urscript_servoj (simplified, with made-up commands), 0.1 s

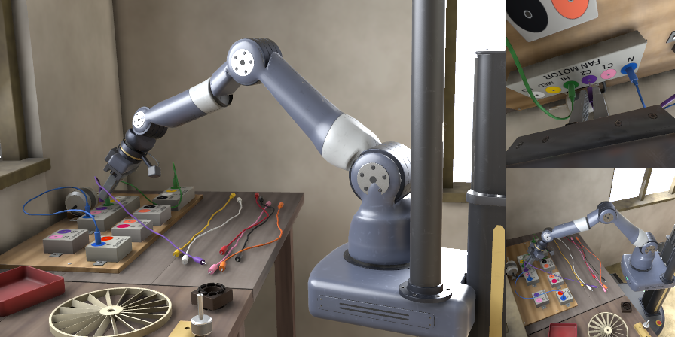R joints 3 57 53 20 36 -33, 784 5 84, 58 17 -80, -29 96 0, 11. Torso joints 428. Base. Camera -314 1203 458, 48 -86 -20, -88 -48 -4
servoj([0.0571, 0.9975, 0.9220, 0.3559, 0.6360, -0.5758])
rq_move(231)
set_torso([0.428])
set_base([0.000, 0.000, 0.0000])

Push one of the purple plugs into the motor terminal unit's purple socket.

servoj([0.0565, 0.9985, 0.9331, 0.3649, 0.6172, -0.5867])
rq_move(255)
set_base([0.000, 0.000, 0.0002])
